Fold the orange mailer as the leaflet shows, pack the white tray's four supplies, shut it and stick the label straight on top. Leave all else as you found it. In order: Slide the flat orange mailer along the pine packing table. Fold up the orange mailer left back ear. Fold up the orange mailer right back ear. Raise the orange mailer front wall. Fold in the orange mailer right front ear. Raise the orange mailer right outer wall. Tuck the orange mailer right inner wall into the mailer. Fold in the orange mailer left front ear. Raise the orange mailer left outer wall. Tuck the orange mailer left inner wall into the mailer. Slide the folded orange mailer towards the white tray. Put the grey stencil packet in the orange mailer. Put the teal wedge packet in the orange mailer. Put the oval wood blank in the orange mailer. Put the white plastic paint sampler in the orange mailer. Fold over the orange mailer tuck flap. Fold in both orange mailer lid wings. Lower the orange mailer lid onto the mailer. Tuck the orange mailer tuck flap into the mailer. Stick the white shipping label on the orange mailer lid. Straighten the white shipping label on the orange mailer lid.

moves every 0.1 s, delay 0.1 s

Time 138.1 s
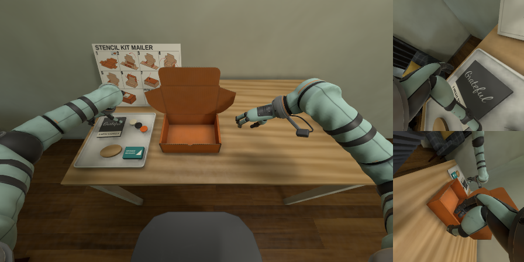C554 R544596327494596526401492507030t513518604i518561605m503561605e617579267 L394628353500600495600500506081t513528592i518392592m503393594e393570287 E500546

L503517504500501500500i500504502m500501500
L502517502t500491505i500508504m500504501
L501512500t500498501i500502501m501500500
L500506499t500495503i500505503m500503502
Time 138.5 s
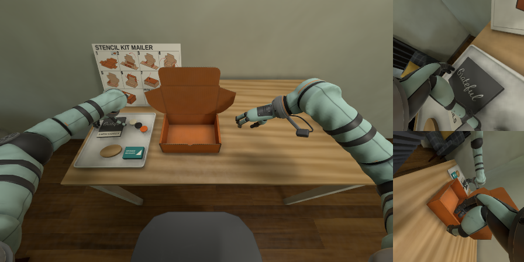C554 R544596327494596526401492507030t513518604i518561605m503561605e617579267 L395635355500600494600501505081t513523595i518398595m503396594e397573288 E500546

Lt500496502
Lt500495503i500505503
Lt500496502m500502501
hold
Lt500496502i499505502m500502501
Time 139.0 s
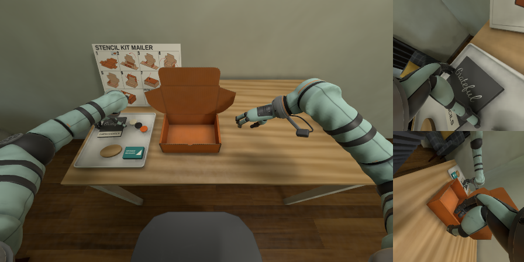C554 R544596327494596526401492507030t513518604i518561605m503561605e617579267 L395636355500600495600500505081t513521597i518400597m503398596e397574289 E500546

Lt500495503i499506503m500503502
Lt500494503i500507504m500503502
Lt500493504i500508504m500503502
Lt500491504m500503502
Lt500492503
hold
Lt500492503m500503501
hold
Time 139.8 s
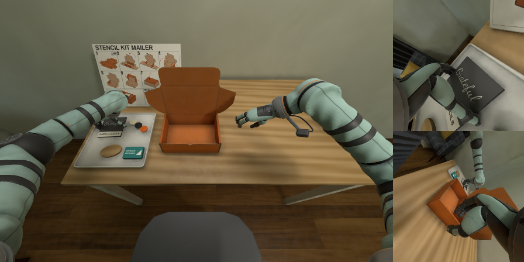C554 R544596327494596526401492507030t513518604i518561605m503561605e617580267 L395636355499600495600501505081t513520598i518401598m503400599e397574289 E500546

L500499498
L500495498
L500489499
L500479499
L500474499
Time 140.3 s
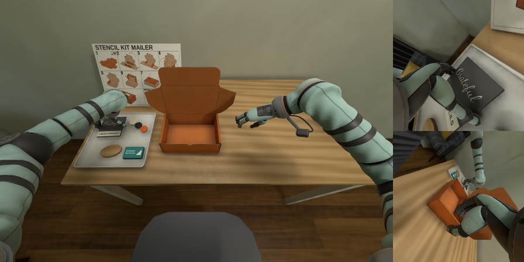C554 R544596327494596526401492507030t513518604i518561605m503561605e617579267 L395633355500600495600501505081t513520598i518401598m503401599e395572288 E500546

L500481499
R500499499
hold
hold
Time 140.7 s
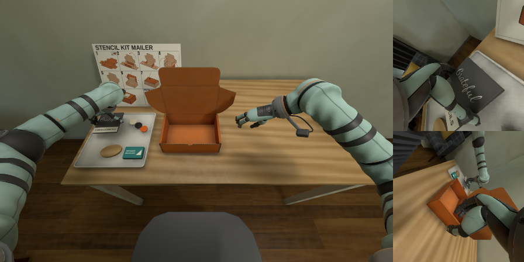C554 R544596327494596526401492507030t513518604i518561605m503561605e617580267 L395627355500600495600500505081t513520598i518401598m503401599e394570288 E500546

L511486495500511500500
L524474491499522501500
L531475488499530501500e485488491
L536482487499535500500
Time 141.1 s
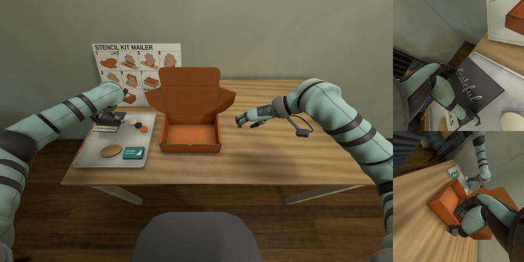C554 R544596327494596526401492507030t513518604i518561605m503561605e617580266 L402620352498600494598501483081t513520598i518401598m503401599e389566285 E500546

L538486486498537500500
L538487487498537500500
L538487487498537500500
L538486486499538501500
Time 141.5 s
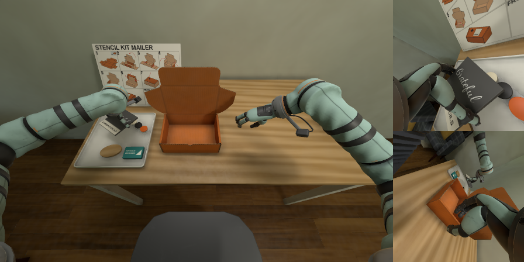C554 R544596327494596526401492507030t513518604i518561605m503561605e617580267 L418615347494600495574501433081t513520598i518401598m503401599e384564280 E500546

L539486486499538500500
L538487487499538500500
L539489490499538500500
L541491492498538500500
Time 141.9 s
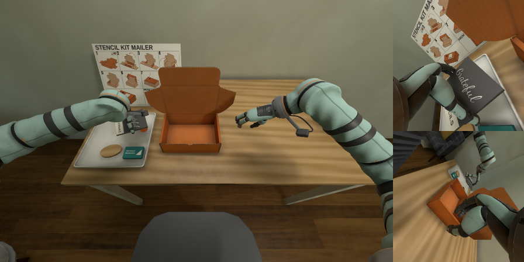C554 R544596327494596526401492507030t513518604i518561605m503561605e617580267 L434609342490599498525501403081t513520598i518401598m503401599e382564278 E500546

L542494495499537499500
L542497498499537498500
L542498500499538498500
L542498500500538498500
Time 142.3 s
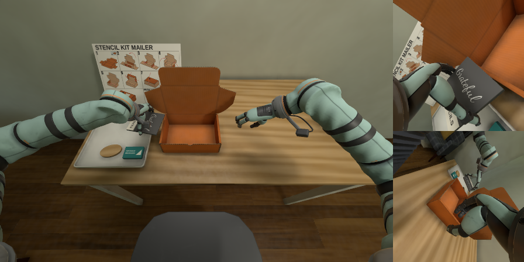C554 R544596327494596526401492507030t513518604i518561605m503561605e617580267 L453608341490600502469499405081t513520598i518401598m503401599e385566281 E500546

L542498499500538498500
L542498499499538498500
L542498500499538498500
L542498500499538498500
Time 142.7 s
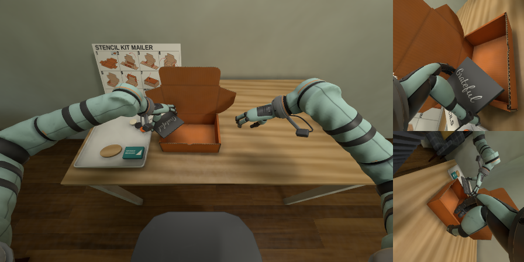C554 R544596327494596526401492507030t513518604i518561605m503561605e617579267 L471608341494600505422498437081t513520598i518401598m503401599e393568288 E500546

L542498500500538498500
L543498500500536498500
L545501499499528498500
L544507499500520499500
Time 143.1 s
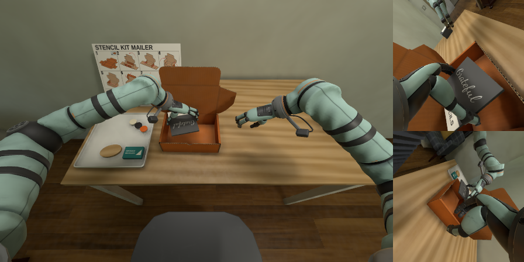C554 R544596327494596526401492507030t513518604i518561605m503561605e617579267 L490608341499600505401500487081t513520598i518401598m503401599e410570298 E500546

L530523499500510499500
L515540500
L504549500501500499500
L499548500
